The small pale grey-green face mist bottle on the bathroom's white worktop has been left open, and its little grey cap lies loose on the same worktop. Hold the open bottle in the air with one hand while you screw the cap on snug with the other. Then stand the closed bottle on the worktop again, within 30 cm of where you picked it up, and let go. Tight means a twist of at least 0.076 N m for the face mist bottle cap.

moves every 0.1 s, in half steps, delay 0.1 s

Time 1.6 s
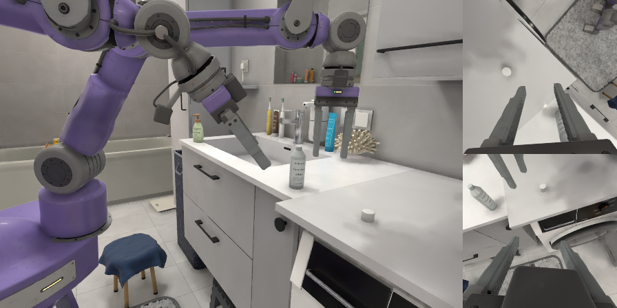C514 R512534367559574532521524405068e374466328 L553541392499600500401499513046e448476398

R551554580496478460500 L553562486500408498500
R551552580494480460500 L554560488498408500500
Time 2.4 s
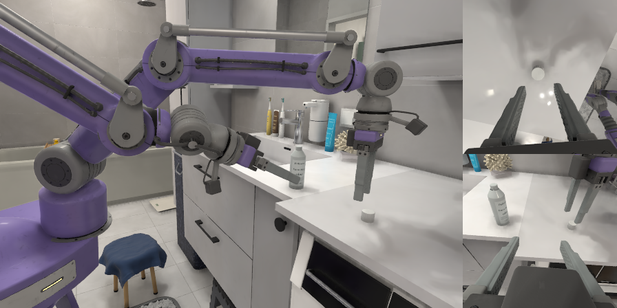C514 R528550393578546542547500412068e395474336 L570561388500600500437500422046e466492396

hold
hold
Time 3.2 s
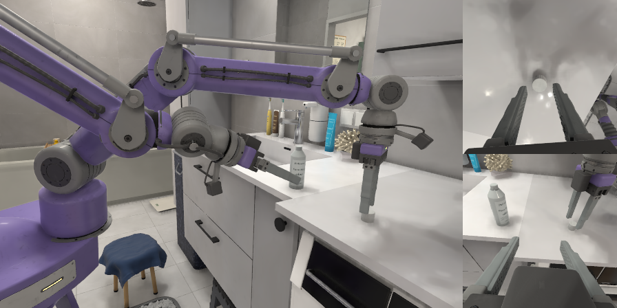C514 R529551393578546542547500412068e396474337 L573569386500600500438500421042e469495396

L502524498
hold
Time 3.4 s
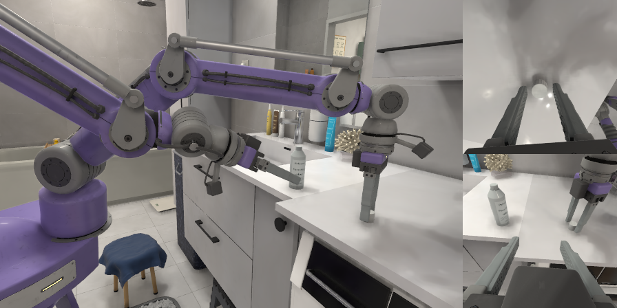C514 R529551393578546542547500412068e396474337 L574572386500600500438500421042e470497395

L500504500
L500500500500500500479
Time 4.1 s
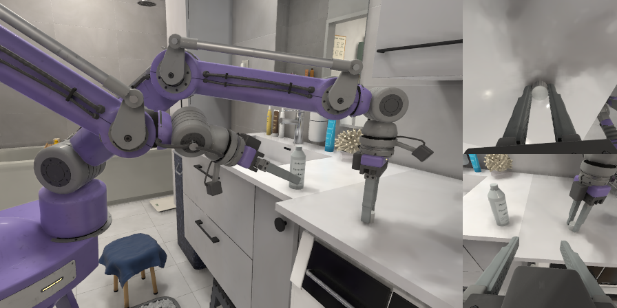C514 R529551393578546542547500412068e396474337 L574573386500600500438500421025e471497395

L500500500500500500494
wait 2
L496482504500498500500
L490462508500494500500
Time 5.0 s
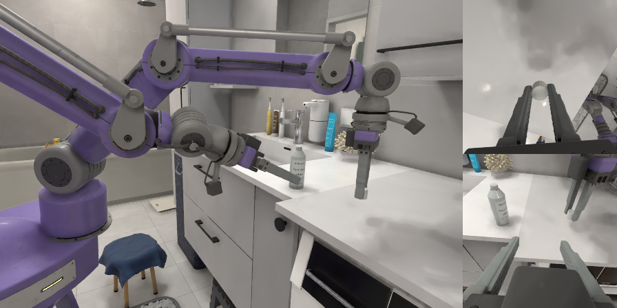C514 R529551393578545542547500412068e396474337 L569559391501600500445500417025e466492397

R504502512 L468426559500486500500
R505504528 L466430563500484500500
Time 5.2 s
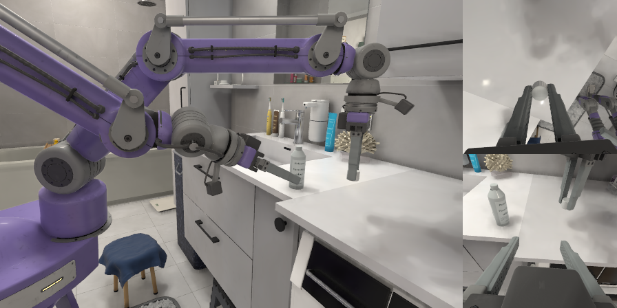C514 R529551393578546542547500412068e396474337 L566550397501600500449500414025e463488399

R510506550 L465436567500484502500
R513508567 L465440571502486502500
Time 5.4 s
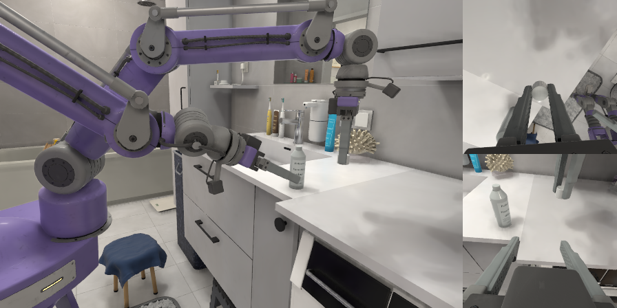C514 R529551397578546542547500412068e397475338 L562543403501600500454500411025e459484401

R517510579 L465444575502486500500
R517510587 L463446577500486500500
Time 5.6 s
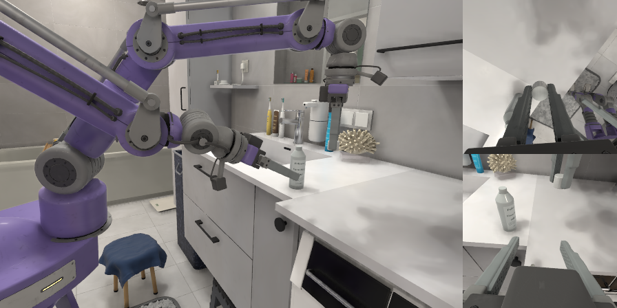C514 R531552405578546542547500412068e399477341 L559537411500600500459500409025e456482403

R515510589500498500500 L461450579500486500500
R515510587 L461458579500486500500
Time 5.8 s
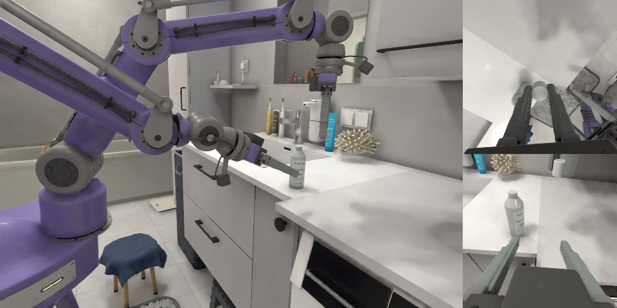C514 R533553414578546542547500412068e402479345 L555531419500600500464500407025e453479406

R513508575 L463466573500488500500
R512506560 L468476563500490502500
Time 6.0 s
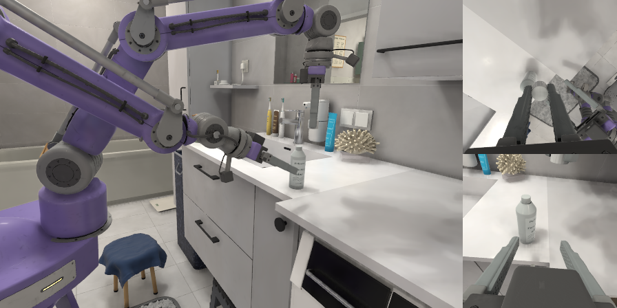C514 R535554423578546543548500412068e405482349 L551527428500600500469500405025e450477408

R508506540 L474486545502492502500
R505504526 L485492529502494500500
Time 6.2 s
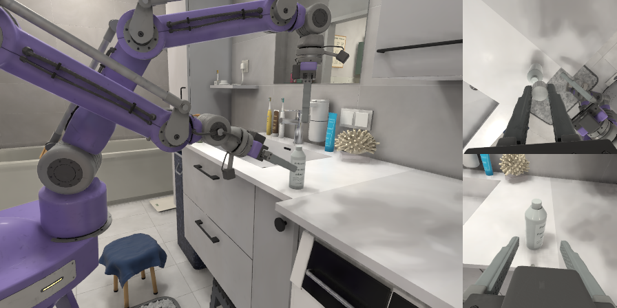C514 R536555429578546542548500412068e407485353 L547524434500600500472500404025e448476409

L493496514
hold
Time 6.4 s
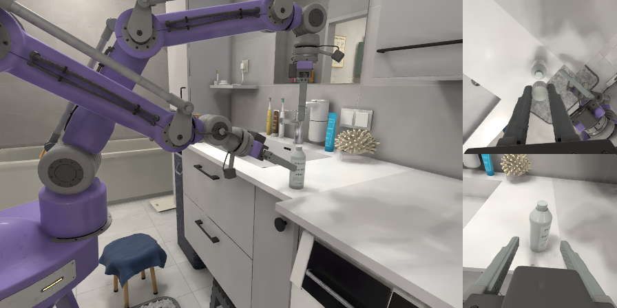C514 R536555431578546543548500412068e408486354 L546524436500600500474500404025e447475410

R500500500
hold
R504502502
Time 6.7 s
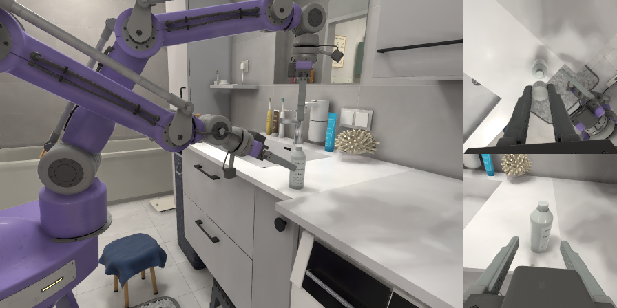C514 R536555431578546543548500412068e408486355 L546524437500600500474500404025e447475410

R522508511
R543512522500500498488
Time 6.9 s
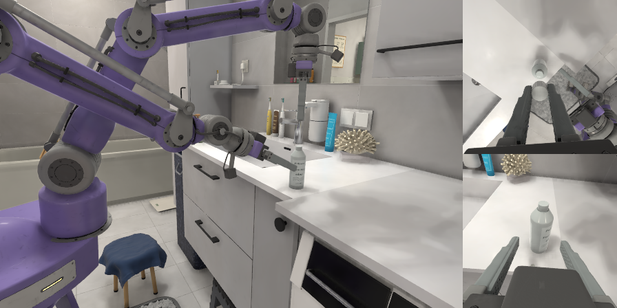C514 R537556432578546543548500412068e408487355 L546524437500600500474500404025e447475410

R555514528
R555510528
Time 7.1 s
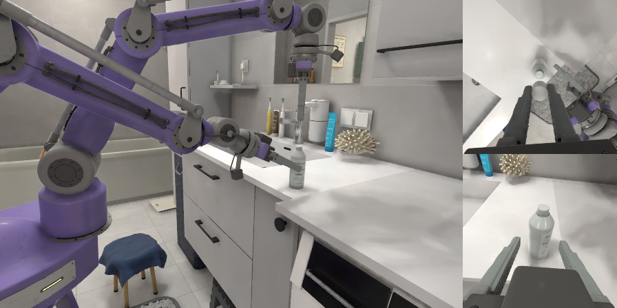C514 R542557435578545543548500412057e411490357 L546524437500600500474500404025e447475410

R541504522
R525502515
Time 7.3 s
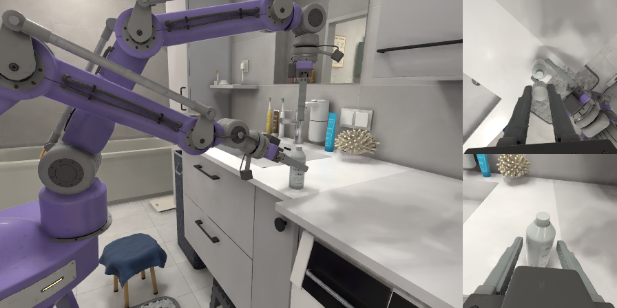C514 R548558438578545543548500412056e415495359 L546524437500600500474500404025e447475410

R512500506
R504500502
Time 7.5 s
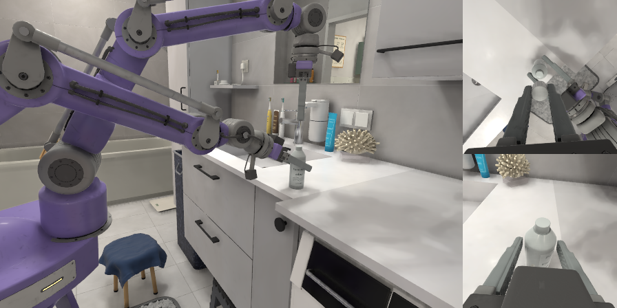C514 R550558439578545543548500412056e417498361 L546524437500600500474500404025e447475410

hold
R500500500500500500483
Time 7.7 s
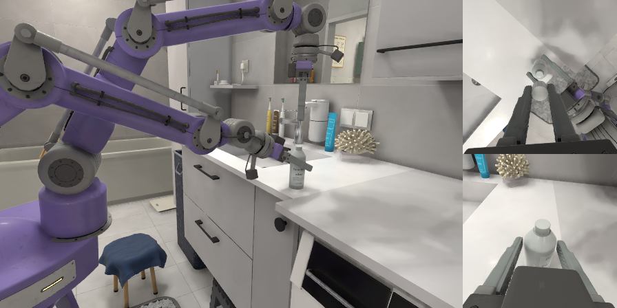C514 R550558439578545543548500412056e417499361 L546524437500600500474500404025e447475410

hold
hold
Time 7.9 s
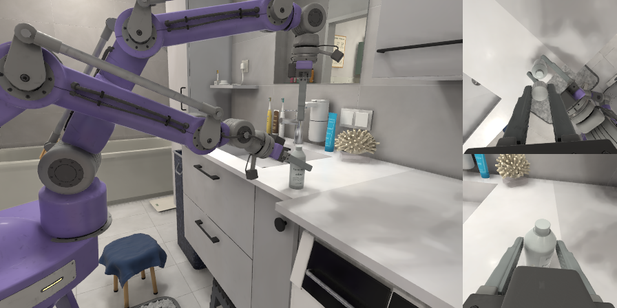C514 R550558439578545543548500412046e417499361 L546524437500600500474500404025e447475410

hold
hold
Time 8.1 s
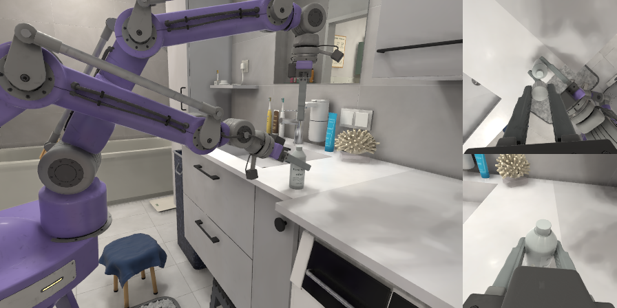C514 R550558439579545543548500412042e417499361 L546524437500600500474500404025e447475410

R500500500500500500495
hold
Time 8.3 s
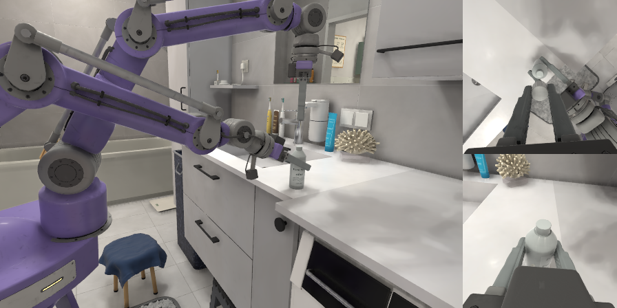C514 R550558439579545543548500412042e417499361 L546524437500600500474500404025e447475410

hold
R500482500
R500464500
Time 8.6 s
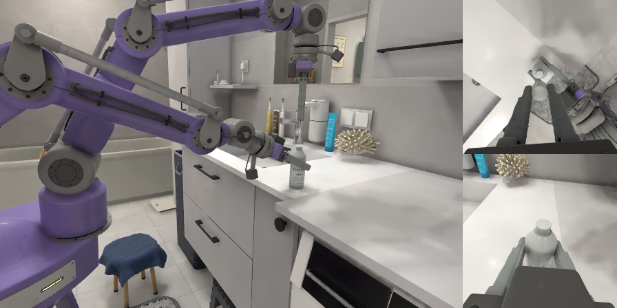C514 R550558439579545543548499412042e417499361 L546524437500600500474500404025e447475410

R500446500
R498436500502502500500
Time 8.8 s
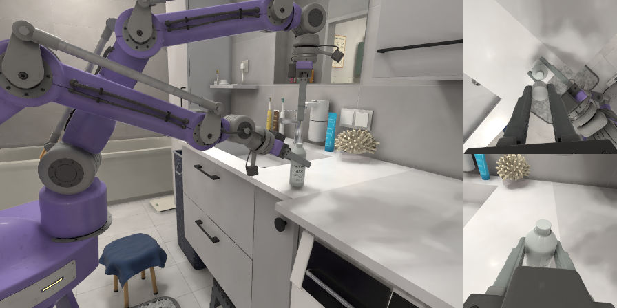C514 R550555439578545543548500412042e416498361 L546524437500600500474500404025e447475410

R498444500
R500464500
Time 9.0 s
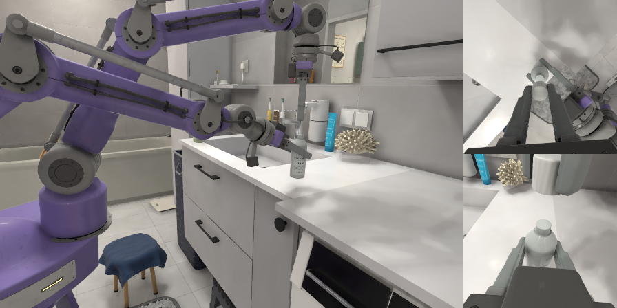C514 R550548439578545542547500412042e415496360 L546524437500600500474500404025e447475410

R500482500500500500500
hold
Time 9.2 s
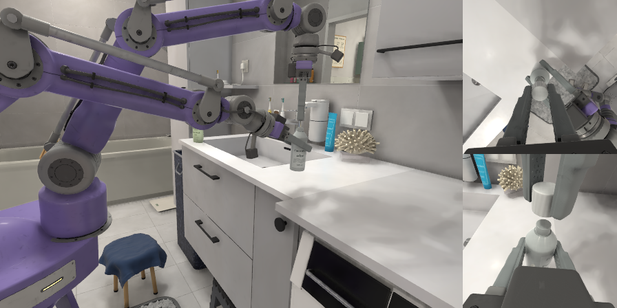C514 R550544439579545542547500412042e414495360 L546524437500600500474500404025e447475410

hold
hold
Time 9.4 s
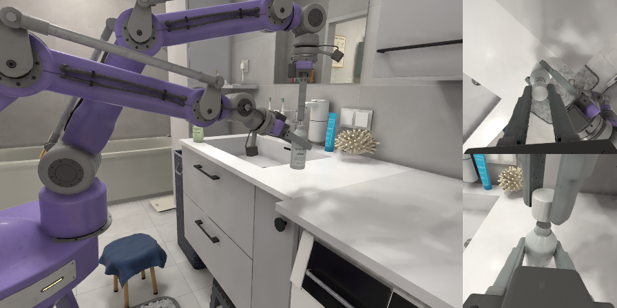C514 R550543439578545542547500412042e414494360 L546524437500600500474500404025e447475410

L500510500500500502500
L500520500
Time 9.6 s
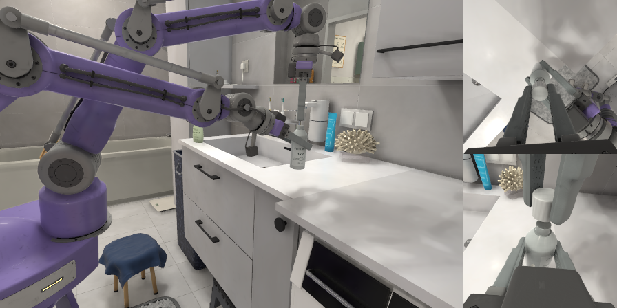C514 R550543439579545542547500412042e414494360 L546524437500600500474500404025e447475410

L500522500
L500518500
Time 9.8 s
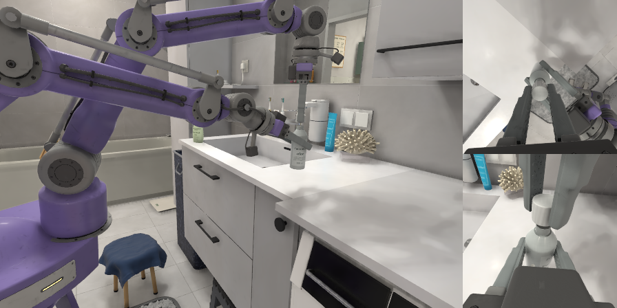C514 R550543439579545542547500412042e414494360 L546526437499600500474500404025e447475410

L500514500
L500510500
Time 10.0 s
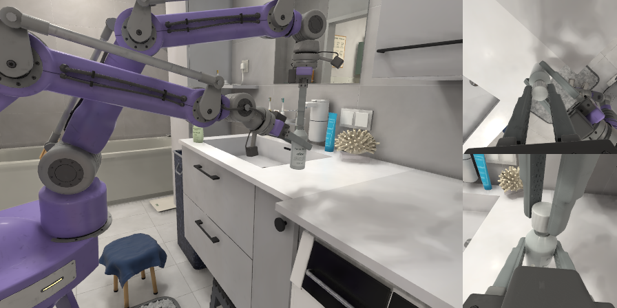C514 R550543439579545542547500412042e414494360 L546528437499600500474500404025e447475410

L500506500
hold
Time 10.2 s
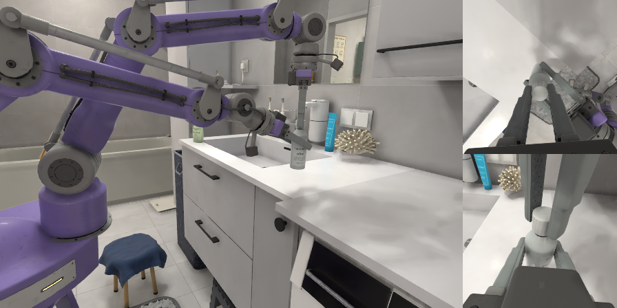C514 R550543439578546542547500412042e414494360 L546529437499600500474500404025e446475410

hold
L500502500500520502500
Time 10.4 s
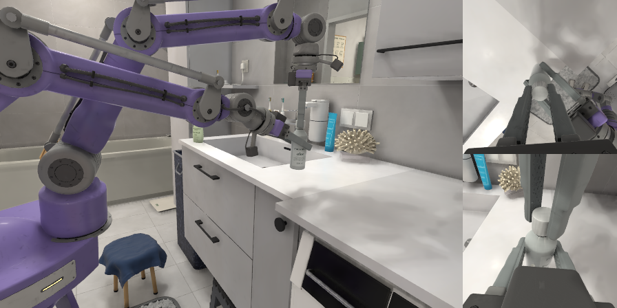C514 R550543439578546542547501412042e414495360 L546529437500600500474500404025e446475410

L500502500500542502500
L500502500500572502500
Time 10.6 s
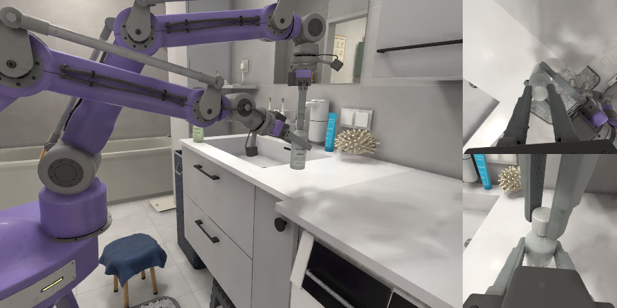C514 R550543439578546542547501412042e414495360 L546529437499600500469500405025e447475410

R500498500 L500502500500596502500
L500502500500608502500
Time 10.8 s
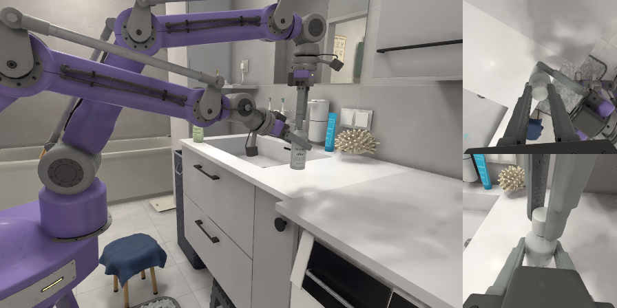C514 R550543439578546542547501412042e414495360 L546529437499600500447500415025e447475410

L500502500498610502500
L500502500498610502500
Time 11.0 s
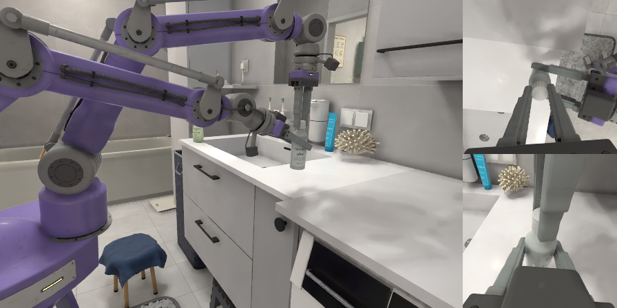C514 R550543439578546542547501412042e414495360 L546529437499600501418500442025e447475410

L500502500500610500500
L500502500500610500500
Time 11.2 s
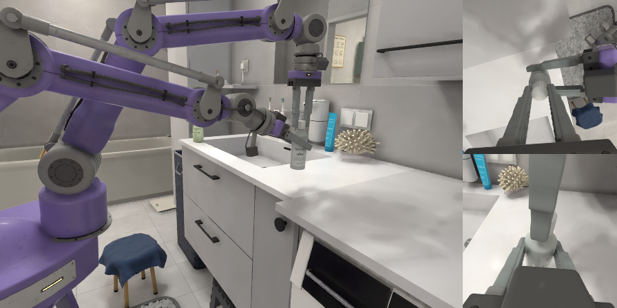C514 R550543439578546542547501412042e414495360 L546529437499600500402499479025e447475410

L500502500500610502500
L500502500500610502500
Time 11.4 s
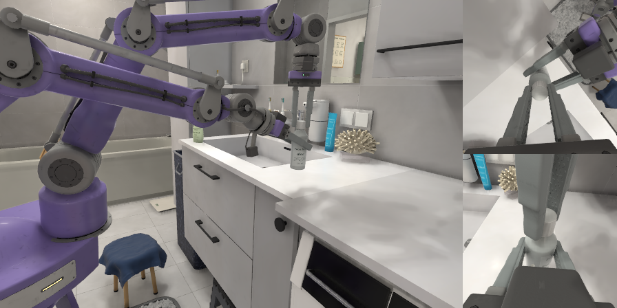C514 R550543439578545542547501412042e414495360 L546529437500600501402499519025e447475410

L500502500498610502500
L500502498498610502500
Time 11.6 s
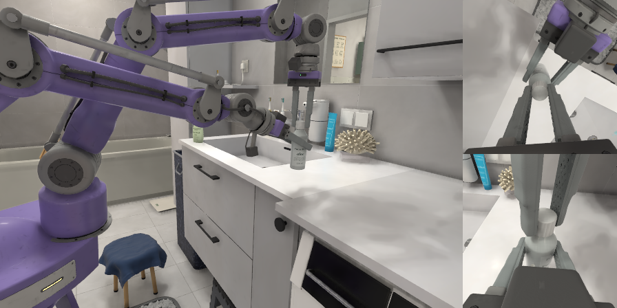C514 R550543439578546542547501412042e414495360 L546530437499600501417499556025e447475410

L500502498500610502500
L500502498500610500500
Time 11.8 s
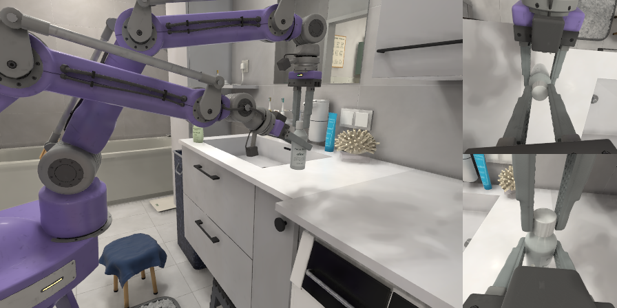C514 R550543439578546542547500412042e414495360 L546530437499600500446499584025e447475410

L500502498498610500500
L500502500498610502500
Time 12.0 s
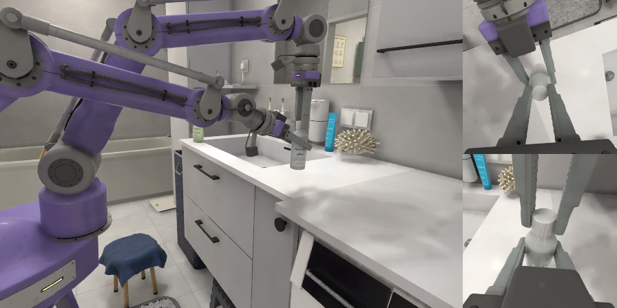C514 R550543439578546542547501412042e414495360 L546530437499600501483499599025e447475410

L500502500500610502500
L500502498500610502500
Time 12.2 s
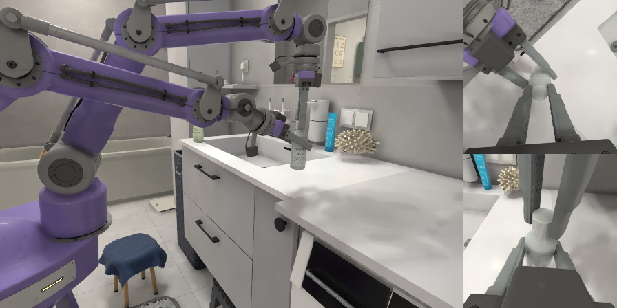C514 R550543439578546542547501412042e414495360 L546530437499600500523500597025e447475410

L498502498498608502500
L498502498498608500500
